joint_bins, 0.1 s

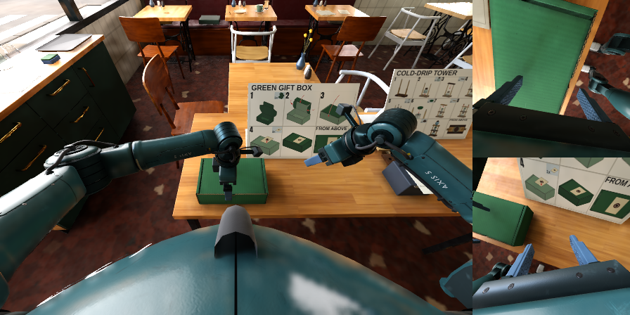R joints 25 54 -28 120 -124 80 12, 459 -245 200, 41 23 -88, 50 -87 1, 70. L joints 62 17 -83 89 -120 87 -19, 441 23 97, 5 1 -100, -100 0 -5, 108. Torso joints 474. Base. Head 0 50. Camera 106 0 617, 64 0 -77, 0 -100 0

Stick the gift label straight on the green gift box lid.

128 128 128 128 128 128 128 163 129 132 132 135 131 132 136 250 128 128 128 128 128 128
